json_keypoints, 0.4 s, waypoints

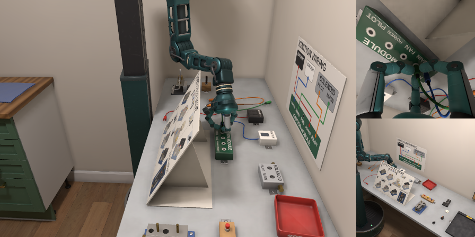R 224 -306 895, 0 3 -100, -9 100 3, 15, tips 0 -11 133, 16 9 137, -16 9 136. Base. Camera 20 -1233 1490, 3 87 -50, 100 -5 -3
{"arm": {"points": [224.3, -309.9, 1015.2, 225.4, -323.3, 894.7, 222.2, -288.3, 895.9], "thumb": [0.0, -11.4, 132.8], "index": [15.5, 9.0, 136.6], "middle": [-16.0, 9.2, 136.1]}, "base": [0.0, 0.0, 0.000]}

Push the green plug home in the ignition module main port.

{"arm": {"points": [224.7, -309.2, 1017.3, 225.9, -323.2, 896.7, 222.5, -286.9, 898.0], "thumb": [0.0, -15.7, 135.6], "index": [14.5, 8.9, 136.6], "middle": [-15.0, 8.2, 136.1]}, "base": [0.1, 0.0, 0.000]}
